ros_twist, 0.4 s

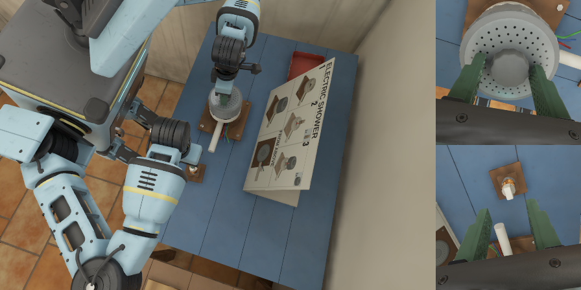R 330 -141 186, 1 0 -100, -100 -1 -1, 40. L 371 124 164, -1 -1 -100, 12 -99 0, 51. Base. Camera 499 -315 920, -12 32 -94, 95 31 -1

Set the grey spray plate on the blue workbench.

right_twist: {linear: {x: 0.000, y: 0.000, z: 0.000}, angular: {x: 0.00, y: 0.00, z: 0.00}}
right_gripper: {position: 0.040}
left_twist: {linear: {x: 0.000, y: 0.000, z: 0.000}, angular: {x: 0.00, y: 0.00, z: 0.01}}
left_gripper: {position: 0.010}
cmd_vel: {linear: {x: 0.000, y: 0.000}, angular: {z: 0.000}}
